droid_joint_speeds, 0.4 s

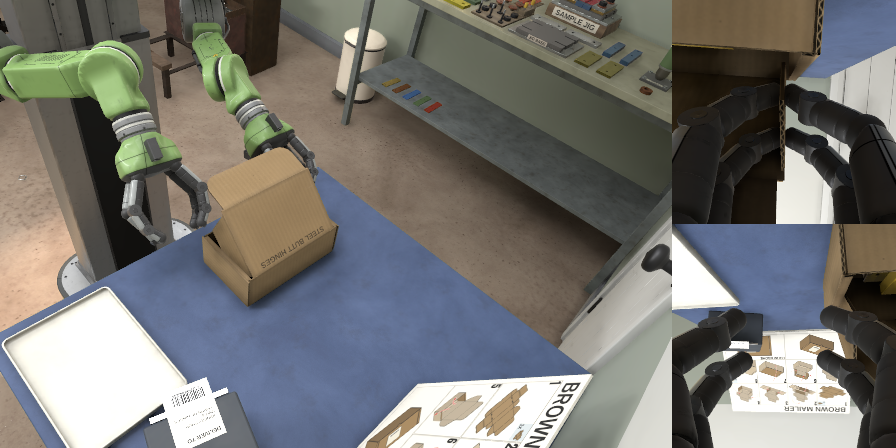R joints -21 -61 74 98 1 -82 -40, 471 -141 123, 73 -9 -68, 11 99 -2, 51, tips 18 -34 147, 18 33 147, -18 33 147, -18 -33 147. L joints -26 -54 60 96 -20 -53 -36, 507 99 110, 90 0 -43, -2 100 -4, 0, tips 18 5 146, 18 -8 146, -18 -6 146, -18 6 146. Torso joints 715. Base. Camera 954 -403 700, -41 58 -71, 71 69 16

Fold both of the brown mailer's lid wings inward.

[0.38, 0.43, 0.79, -0.79, 0.93, -1.25, -0.24, 0.59, 0.000, 0.000, 0.000, 0.000, 0.000, 0.000, 0.000, 0.000, 0.000, 0.000, 0.000, 0.000, 0.00, 0.00, 0.00, 0.00, 0.00, 0.00, 0.00, 1.00, 0.000, 0.000, 0.000, 0.000, 0.000, 0.000, 0.000, 0.003, -0.003, 0.000, 0.002, 0.003, 0.000, 0.000, 0.000, 0.000]
